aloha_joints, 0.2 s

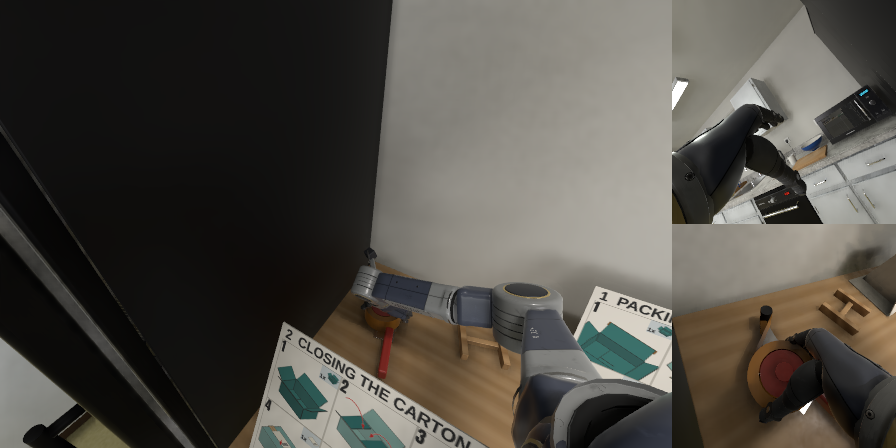R joints 41 65 -104 63 39 -77 151, 577 -353 42, 37 7 -92, -23 -96 -16, 96, tips 17 -17 121, 21 109 123, 4 104 126, -12 102 122, -28 99 105. L joints -8 34 94 130 43 -64 -60, 328 556 388, 61 61 -50, -36 -35 -87, 96, tips 15 12 123, 21 -105 125, 4 -106 126, -13 -107 122, -28 -103 103. Torso joints 659. Base. Head -20 36. Camera 116 -30 737, 76 -28 -58, -34 -94 0
[-0.145, 0.589, 1.642, 2.263, 0.754, -1.120, -1.050, 1.00, 0.015, 0.012, 0.123, 0.021, -0.105, 0.125, 0.004, -0.106, 0.126, -0.013, -0.107, 0.122, -0.028, -0.103, 0.103, 0.717, 1.139, -1.818, 1.105, 0.686, -1.348, 2.639, 1.00, 0.017, -0.017, 0.121, 0.021, 0.109, 0.123, 0.004, 0.104, 0.126, -0.012, 0.102, 0.122, -0.028, 0.099, 0.105, 0.659, 0.000, 0.000, 0.000, -0.350, 0.621]

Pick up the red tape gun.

[-0.146, 0.590, 1.640, 2.263, 0.751, -1.119, -1.050, 1.00, 0.015, 0.013, 0.123, 0.021, -0.106, 0.124, 0.004, -0.106, 0.125, -0.013, -0.107, 0.122, -0.028, -0.104, 0.102, 0.836, 1.150, -1.895, 1.241, 0.652, -1.308, 2.618, 0.98, 0.015, -0.002, 0.124, 0.020, 0.100, 0.125, 0.004, 0.104, 0.126, -0.012, 0.102, 0.122, -0.028, 0.101, 0.104, 0.659, 0.000, 0.000, 0.000, -0.348, 0.620]
